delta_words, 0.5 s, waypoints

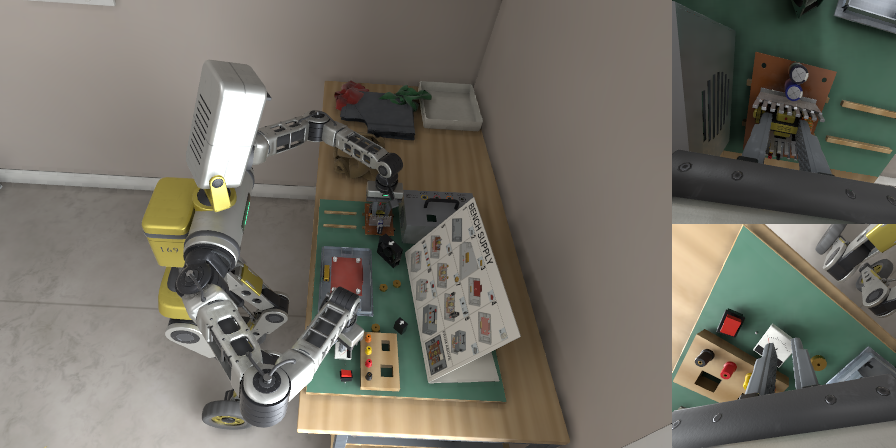R 65 1099 518, 0 100 0, -74 0 67, 19. L 206 1104 987, -1 100 0, -100 -1 3, 30. Base. Camera 1988, 4 76 64, 100 -5 0

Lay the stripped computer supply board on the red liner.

R right 0 L left 27 up 84 near 55 tipaway 0 close 30 B500500500
